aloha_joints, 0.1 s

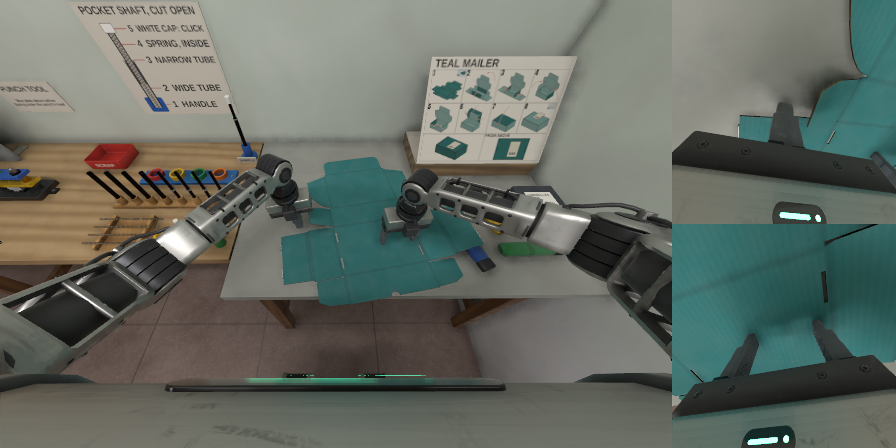R joints 53 35 -80 84 61 -75 42, 447 -178 775, 1 0 -100, 14 -99 0, 76. L joints 40 16 -48 70 43 -86 43, 493 109 784, 2 -12 -99, 15 -98 12, 0. Torso joints 464. Base. Head 0 55. Camera 111 0 1326, 57 0 -82, 0 -100 0
[0.699, 0.276, -0.832, 1.220, 0.754, -1.496, 0.758, 0.00, 0.918, 0.612, -1.388, 1.462, 1.057, -1.313, 0.731, 0.70, 0.464, 0.000, 0.000, 0.000, -0.001, 0.960]

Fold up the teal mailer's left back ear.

[0.698, 0.304, -0.824, 1.222, 0.772, -1.494, 0.709, 0.00, 0.895, 0.572, -1.394, 1.480, 1.026, -1.327, 0.832, 0.70, 0.463, 0.000, 0.000, 0.000, -0.003, 0.958]
